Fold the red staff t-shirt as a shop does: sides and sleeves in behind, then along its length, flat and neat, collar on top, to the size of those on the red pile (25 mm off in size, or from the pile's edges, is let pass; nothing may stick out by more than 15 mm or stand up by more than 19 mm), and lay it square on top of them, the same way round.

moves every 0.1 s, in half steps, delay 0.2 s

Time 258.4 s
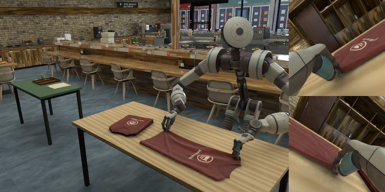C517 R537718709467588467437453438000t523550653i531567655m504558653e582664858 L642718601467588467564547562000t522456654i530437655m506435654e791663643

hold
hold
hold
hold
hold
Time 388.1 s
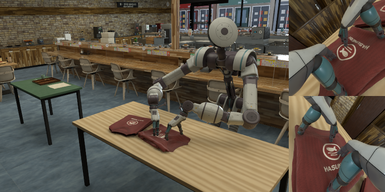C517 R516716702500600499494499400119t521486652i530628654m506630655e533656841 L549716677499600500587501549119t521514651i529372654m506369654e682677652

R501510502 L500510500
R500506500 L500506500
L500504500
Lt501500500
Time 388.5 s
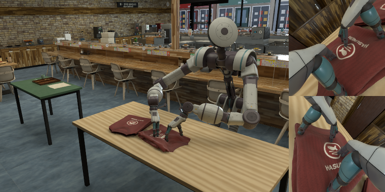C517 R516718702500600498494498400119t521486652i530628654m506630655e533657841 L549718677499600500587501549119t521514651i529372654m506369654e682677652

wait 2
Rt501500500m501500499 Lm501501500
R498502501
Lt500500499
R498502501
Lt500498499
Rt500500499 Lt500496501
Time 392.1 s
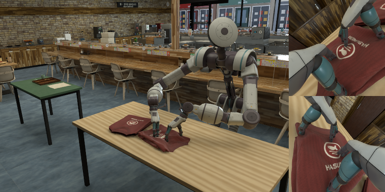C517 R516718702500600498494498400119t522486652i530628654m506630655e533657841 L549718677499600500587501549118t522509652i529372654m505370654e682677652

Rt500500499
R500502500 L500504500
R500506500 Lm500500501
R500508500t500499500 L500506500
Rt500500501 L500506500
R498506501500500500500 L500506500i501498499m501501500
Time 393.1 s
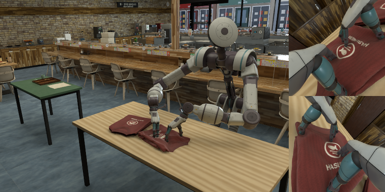C517 R516719702500600498495498400119t522486652i530627654m506630655e534657841 L549718677498600499587502549119t522509652i530371654m506370655e682677653

Ri500505498 Lm500501500
Ri500505498
hold
Ri500501500m500499500 Li500501501
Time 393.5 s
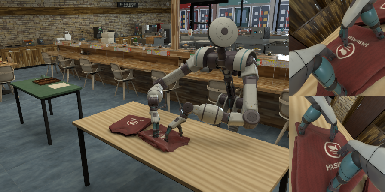C517 R516719702500600498494498400119t521486652i530631653m506631654e534657841 L549718677499600499587502549119t522509651i530368653m506370655e682677653

Ri500499501 Lt499499501m499501500
Ri500498501m499499500
Li500501501
hold
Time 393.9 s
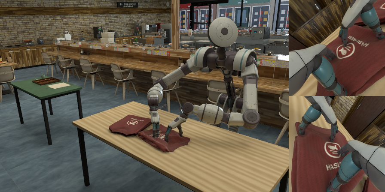C517 R516719702500600498494498400119t521487652i530631653m506630654e533657841 L549718677499600499587502549119t522509652i530370653m505370654e682677653

Lt500499500
Rt500499499i500499500 Lm500501500
hold
hold
R503504501500502500500 L501504497500502500500i499501500
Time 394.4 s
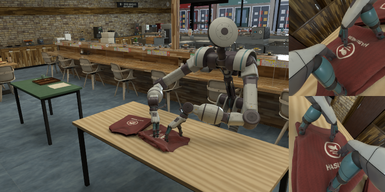C517 R516719702500600498495498400119t521486652i530630653m506630654e533657841 L549718677499600499587501549118t522508652i530370653m505370654e682677653

R506504501500504500500t500501500 L504504495500504500500
R510504501500506500500t501502501m500499501 L506504494500506500500
R514504500500508500500t501503501 L506504491500508500500m501500500
R517504501500510500500t502504501 L510504489500510500500
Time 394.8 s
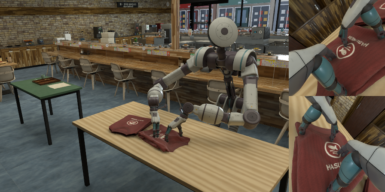C517 R516719702500600498493498400119t521486651i530630653m505631654e534658841 L549718676498600499588502547118t522508652i529371653m506370654e683677652

R520502501500510500500 L510504486500510500500i500501500
R522502500500510500500t502503500m501499500 L508502487500510500500i501503501
R523504502502512499500t502503500 L507502488502512499500i501504501m499501501
R519504504502512499500 L507504488502512499500i500505501
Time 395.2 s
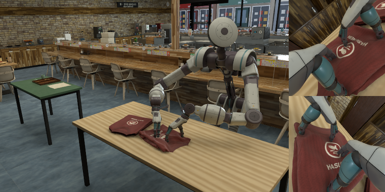C517 R520719702499600498486498401119t521489652i530630653m505630655e536660843 L550719674498600499591502541118t522508652i529371653m507369654e686675649

R518504502500512500500t502501501 L505502490500510500500i500505501
R517504504500512500500t502501501 L505502492500510500500i500504501
R517504504499512498500 L503502493500512500500i500504501m499501500
R515504505499510498500 L500504493502510499500i500505501m499501500
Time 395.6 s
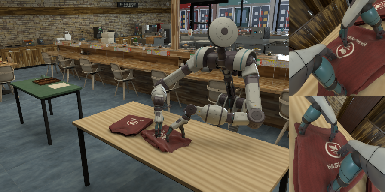C517 R524719703499600498476498403119t522491652i530630653m506630655e538662844 L552719672498600499595502532115t522508652i530377655m506370655e689673647

R512504504500508500500t501500500 L499504496502508499500i500505501
R509504503500506500500 L499504496499506498500i500505502m499500500
R507504503500506500500 L501504497499506498500i500505502
R506504501m499499500 Li500504501
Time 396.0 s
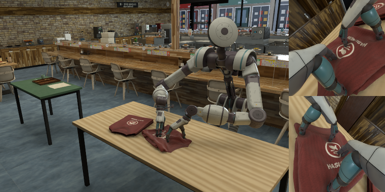C517 R526719704500600498471498404118t522492652i530630653m506630655e539663845 L552719671498600500596502526112t522508652i530380655m506371655e689671645

Rt502500500 Lm500499500
Li500501500
Lm500498500
Li499500500
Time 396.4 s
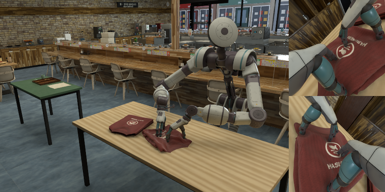C517 R526719704500600498469498405118t522491652i530630653m506630655e539664845 L552719671498600499597502524112t522508652i529381656m505370655e689671645

hold
Ri500499500 Li500499500
Rm500499499
Rt501500500
Ri500498501m500499500 Li500499499
Ri500496501 Li500498499
Ri500494502 Lt500501500i500497499m500499499
Ri500494502
Ri500494502 Li500499500
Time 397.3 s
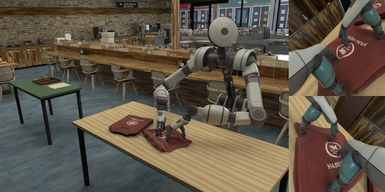C517 R526719704500600498469498405117t522491652i530627654m506630654e539664845 L552719671498600499597502524113t522508652i529379655m505370655e690671645

Ri500495501 Li500501500
Ri500496501 Lm501499500
Rm500500501
Li500501501
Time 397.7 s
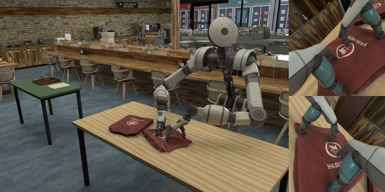C517 R526719704500600498469498405114t522491652i530622656m506630654e539664845 L552719671498600499597502524115t522509652i529378655m506369654e689671645

Li500502501m500500501
Ri500498500 Li500503501
hold
Rt501500500i500499500 L500504500i500501500
hold
Ri500498501 Li501500500
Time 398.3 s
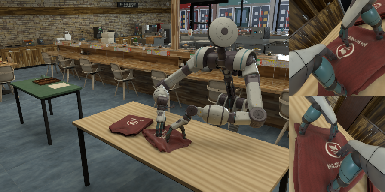C517 R526719704499600498469498405114t522491652i530621655m506630655e539664845 L552719671498600499597502525114t522509652i530379656m506370655e689671645

hold
Rm500500499 Lm499500500
Ri500498500
Ri500499500 Li499500500
hold
Ri500499500
Ri500499500
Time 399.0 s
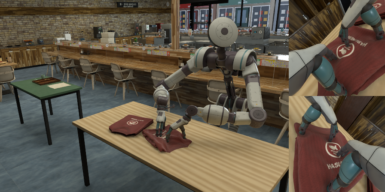C517 R526719704499600498469498405114t522491652i530621655m506630654e540664845 L552719671498600499597502524115t522509652i529379656m505370655e690671645

hold
Lt499500499m500500499
hold
Rm501500501 Li500499500
R503504501500502500500 L499502498502502499500t500499500
R507502503500504500500i500498501m500500501 L499502498502504499500t500498501
R509502503500508500500 L499502498500506500500i501499499m500500501
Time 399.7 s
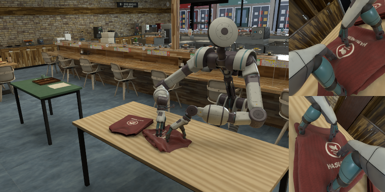C517 R526719705499600498469498405114t522491652i530621655m506631655e540664845 L552719671498600500597502524115t521509651i529378656m506369654e690671645

R512504504500510500500i500497501 L499502498500508500500
R513504506500512500500i500498500 L499502496500512500500t501500500i501498499
R516504506500512500500i500499500m500499500e508506505 L499502496500514500500e497482485
R516504506500512500500 L498502497500512500500i500501500m501500500
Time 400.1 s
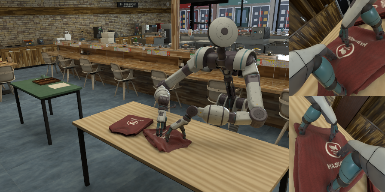C517 R528719705499600498463498407114t522491652i530620656m506631655e541666846 L552719671498600500598502518114t522507652i530377655m505370655e690669644

R514504507500514500500i501500500 L497502495502512499500
R516502506502514499500 L498502497502514499500i500502501
R516502506502514499500 L496500498500514500500i500503501
R516504506500514500500m499499499 L496502498500512500500i500504501
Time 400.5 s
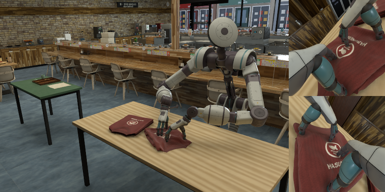C517 R532719707499600499453498412114t522491652i530621656m506630655e543667847 L551718670498600500600502507114t523508652i530378655m506370655e690666641

R516504506500514500500i499500500 L496502498502512499500
R516502506500514500500t502500500 L497502499502514499500i500503501
R516502506500514500500i499499500 L496502498500514500500m500499500
R516504506500512500500 L494502499500512500500
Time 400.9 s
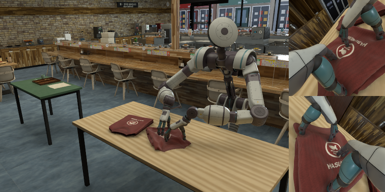C517 R535719708499600498444498417114t523491652i529622656m505630654e546670847 L551719669498600500600502497113t523508652i530380656m506370655e689664639

R515504505500512500500m500501500 L494502499502512499500m499499500
R512502507500514500500t502500499i500499500 L494502502502514499500
R512502507500514500500 L491502501500514500500
R513504506500514500500t502500500i500498500 L491502501500512500500t501500500i499500500
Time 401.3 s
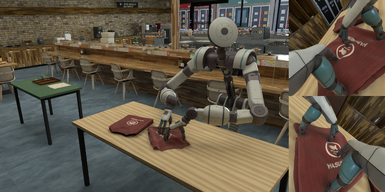C517 R537719710499600498438498422114t523491652i529621655m505630654e549673847 L550719669498600501599502489112t523508652i530381656m506370655e688662638

R513504506502514499500t502501501m500500501 L492502503499512498500
R512502507502514499500i500498501 L491502504499514498500i500499500m500499500
R510502508500514500500i500497502 L489502502502514499500
R510502508500512500500i500497501 L489502502502512499500i501499499
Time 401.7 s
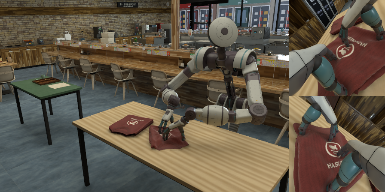C517 R539719711499600499431499428113t524492652i529621655m506631655e551676846 L548719670498600500598502479113t523508652i529380656m505370655e685660637

R509502506500512500500m500499500 L491502504500512500500i501498499
R509504506500512500500t501499500i501499500 L492502505500510500500i501497499
R508504505501510502500i501500500 L493502504500508500500t501500500
Rt501498499i501501500 L497502502500506500500i500499500m501499500
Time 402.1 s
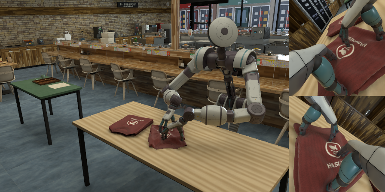C517 R541719712499600498425498434112t525493652i529619656m506630655e554679846 L546719671498600501596502471114t524508652i530379655m505370655e682659637

R504504502502504499500 L497502502500504500500i500501500
L497502499
R502502499500502500500i499500500
Ri499500499 Li500502501
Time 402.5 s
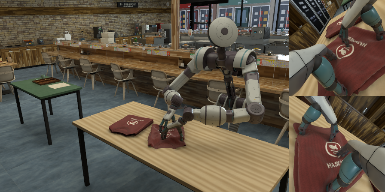C517 R542719713499600499423499437114t525491651i530621656m506630655e555680846 L545719671498600501595502468115t524509652i530379655m506369655e682659637

Ri499501499
Li500503501
hold
Ri500499500 Lt499500500m499500500
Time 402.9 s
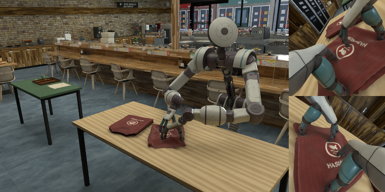C517 R542719713499600499422498437115t525491651i529622655m506630655e555680845 L545719671498600501595502468114t524509652i530380656m506369655e682659637

Ri500498501 Li500501500
Ri500497501
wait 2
Lm500500499
Ri500498500
Rt500500501
Rt500500501
Rt500501500i501497501m500499499
Rt500500499 Lm500500501
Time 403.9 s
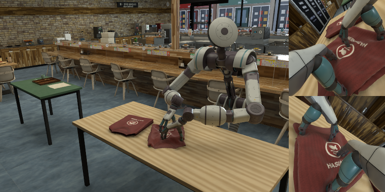C517 R542719713499600499422498437113t524491652i529619656m506630655e555680845 L545719671498600501595502468114t524509652i530380656m506370654e682659637

Rt500501500
hold
Rt501501501m500501501
hold
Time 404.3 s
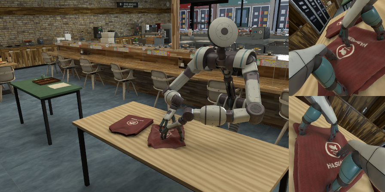C517 R542719713499600499422498437112t524491652i530618656m506629654e555680845 L545719671498600501595502468114t524509652i530380656m506370655e682659637

Ri500498500
Rt501499499
Ri499499500
Ri499499501
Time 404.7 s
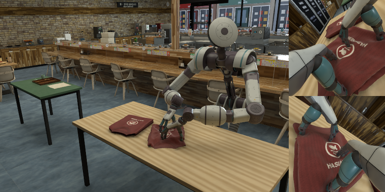C517 R542719713499600499422498437112t524492652i530618656m506630655e555680845 L545719671498600501595502468114t524509652i530380656m506370655e682659637

Ri500498501
Ri500498500m499501500
Rt502500500i500499500
Ri500501500
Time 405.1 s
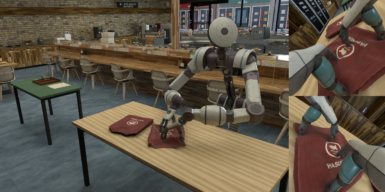C517 R542719713498600499422498437113t524491651i529618656m506630655e555680845 L545719671498600501595502468114t524509652i530380656m506370655e682659637

Rt501500500
hold
Ri500501499
Lm499499500
Ri500502499
R501502502m500500499 L500502500501502497500
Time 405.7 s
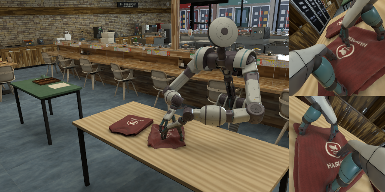C517 R542719713499600499422498437113t525491651i529619656m505631655e555680845 L545719671498600501595502468114t524509652i530380656m506370655e682659637

R503502501500502500500i500500501 L498502501
R506502501500506500500i500499501 L497502502500504500500e493492497
R508502505500508500500 L498502504500508500500
R509502506500508500500m501500501 L496502505500510500500i500501500m501500500
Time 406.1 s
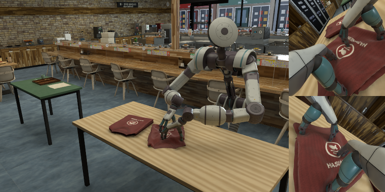C517 R542719713499600499422498438114t525491651i529621656m505631654e556681845 L545719671499600501594502467114t524509652i529380656m505370655e681658637

R512504507500510500500i501500500e506508498 L495502508500510500500
R512502507500512500500i501501499 L494502509500510500500
R512502507500512500500t500499500m500499500 L495502508499512498500
R513502506500512500500t500500501i500501499 L494502506499512498500
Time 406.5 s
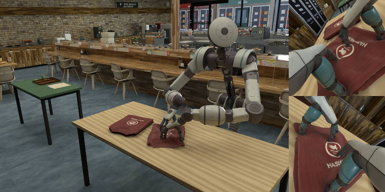C517 R544719714498600499417498444114t525491651i530621656m506631655e557682845 L544719673498600501592502460113t524509652i529381656m506370655e679657637

R513502506500512500500t500500501m499499500 L494502506500512500500m500499500
R513502506500512500500t500501500i499499501m499499500 L494502509500512500500i500501501
R512502507502512499500t500500499i499497501 L494502509502512499500
R512502507502512499500 L494502509502512499500t501500500
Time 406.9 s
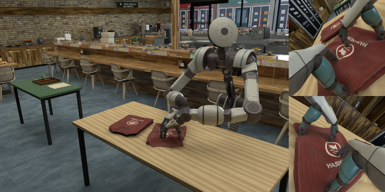C517 R547719716499600499413498451114t524492652i530622655m506630654e560685844 L543719674498600501588502452114t524509652i529381656m506370655e676657637

R512502504500512500500t501499500 L493502507500512500500
R512502504500512500500 L494502509500512500500i501499500
R510502505500512500500 L494502509499512498500i501498499
R510502505501512502500i500498500 L494502509499512498500i501497499
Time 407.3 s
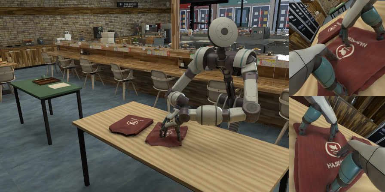C517 R550719717499600499409499459113t524491652i529620656m506630654e563688842 L542719676498600501583502444114t524510652i529381657m506370655e674657638

R512502504501512502500i500498501 L494502509500512500500i501495498
R512502504500512500500 L495502510500512500500i501491497
R510502505500512500500i501498501 L495502510500512500500i501488496
R510502505502512499500 L494502509499510498500i501487496
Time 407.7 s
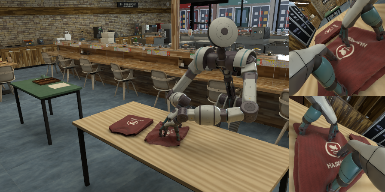C517 R552719718498600499406498466113t524492652i529620656m506630654e567690840 L541719677498600501579502438114t524510652i530382657m506370655e671656639

R509502503502510499500i500499500e507508488 L494502506499508498500i500488496
R508502502500508500500i500500499 L494502506500508500500i500489496m501500499
R506502501500506500500i500501500 L496502505500506500500
Ri500501500 Li500493497
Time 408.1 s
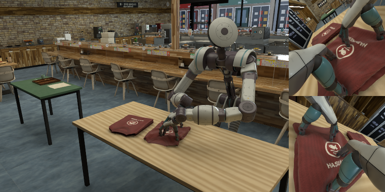C517 R553719719499600499404499474112t524492652i530619656m506630654e568692839 L540719679499600501574502433119t524510652i530372654m506369655e668656640

R503502501m500500501
L498502501t500499500i500497499
Ri500501499 Li500499500m500499501
Ri500501499 Lt499499500i501500500
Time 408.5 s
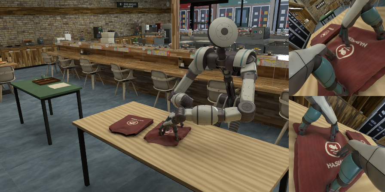C517 R554719719499600499403499475113t524492652i530621656m506630655e569693838 L540719680499600501573502431119t524510651i530370653m506370654e667656640

Li500502501
Lm499500500
Ri500499501m500500499
Ri500497501
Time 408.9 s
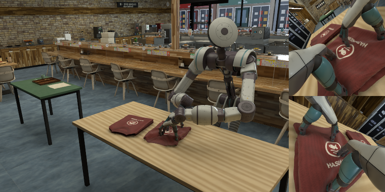C517 R554719719499600499403499475114t524492652i530622655m506630655e569693838 L540719680499600501573502431119t524510651i530369653m506369655e667656640

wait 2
Lt499499500
Ri499499500 Li500498499
Ri499498500
hold
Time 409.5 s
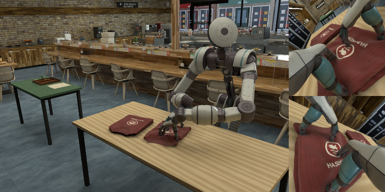C517 R554719719499600499403499475113t524492652i530620656m506630654e569693838 L540719680499600501573502431119t523509651i530371654m506370654e667656640

Ri500498501 L500500500i500496499
R500500500i500498501
R500498500 L500498500i500496498
R500496500i501498500 L500494500i500499499e497490495
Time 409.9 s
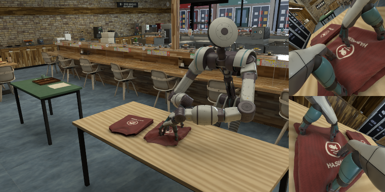C517 R554719719499600499403499475112t524492652i529619656m506630654e569693838 L540719680499600501573502431119t523509651i530370653m506370654e668656640

R500492500i501499500 L500490500i500501500m500499500
R500488500i501500500 L499488498t499503501i500501501
R500484500t499497500i500503499 L500488500t499504501
R499480498t498495500i500510498 L500480500t499504500m500501500
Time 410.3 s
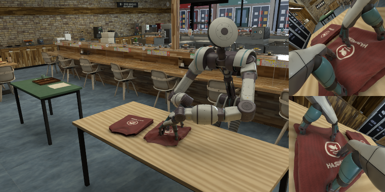C517 R554717719499600499403499475112t524492652i530618656m506630654e569693838 L540717680499600501573502431119t522510652i530369653m505369654e667655639

R497474502501496502500t497496500i500511498 L498474504m500501500
R497470509499488503500t498498500 L490470507500496500500
R495474510498486501500t499499500 L488474508499494498500
R497486507
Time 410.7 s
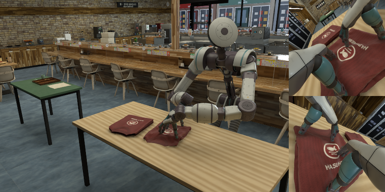C517 R554713719498600499404498473119t522487652i530628654m506630654e567691838 L539713680499600501573502431119t522514652i530370653m505370654e667653638

hold
hold
hold
hold
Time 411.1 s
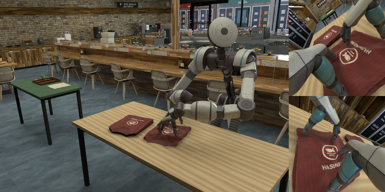C517 R554710721498600499405498468119t521486652i530627654m506630654e566690840 L538710681499600500574501433119t522514652i530370654m505370654e666652638

hold
R492482517501490502500t500507501i500499500m500498500e479478523 L482482509500496500500t500493502i500502501m500502500
R486464530499482503500t500510501i500496500m500494500e465458549 L467466519500492500500t500489502i500505501m500505500
R481460541498478504500t500512501i500493500m500491500 L457460526499490498500t500487501i500508501m500508500
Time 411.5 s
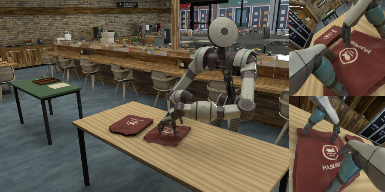C517 R554710721498600499405498468119t521486652i530627654m506630654e564688842 L538710681499600501575501433119t522514652i530370654m505370654e665652638

R481470541498478501500t500511500i500494498m500490500 L458472527499490498500t500489500i500509500m500510500
R485482536498478501500t500510500i500495498m500489500 L460482523499492498500t500490500i500509500m500511500
R486492530497480502500t500510500i500495499m500489500 L465494520499494498500t500490500i500509500m500511500
R487498528497480502500t500511500i500493500m500489500 L467498519496494498500t500489500i500510500m500511500
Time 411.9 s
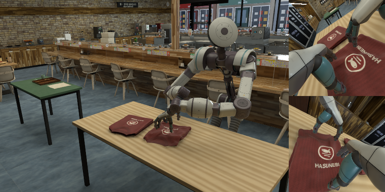C517 R550703729496600498412495453096t522502653i530616655m506619654e558677855 L529703686500600500579500439098t522498653i530381655m506380654e656649641

R487498528497480502500t500511500i500491500m500490500 L466498522496496498500t500489500i500511500m500511500e461488513
R487498528495482503500t500511500i500490500m500490500 L466498522498496497500t500490500i500511500m500511500
R486498526495482503500t500510500i500489500m500489500 L466498522498496497500t500491500i500510500m500510500
R486500526497480502500t500509500i500489500m500489500 L467498519t500492500i500510500m500510500
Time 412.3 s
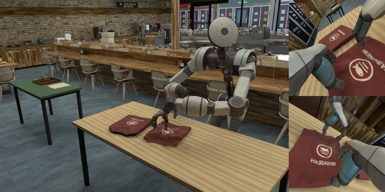C517 R547702735494600494421491439068t522516653i530606654m506604654e555666869 L521702691503600498582497442067t522484654i529396655m506396654e648647644

R485500524497480502500t500508500i500489500m500489500e482424553 L467498519497496499500t500503500i500501500m500501500
R485500524497482502500t500508500i500490500m500490500e481422551 L468500521498496497500t500493499i500506500m500503500
R485498524495482503500t500501500i500495500m500495500 L466498522498496497500t500501500i500502500
R485500524495480503500t500502500i500495500m500496500 L468502524498496497500t500497500i500505500m500505500
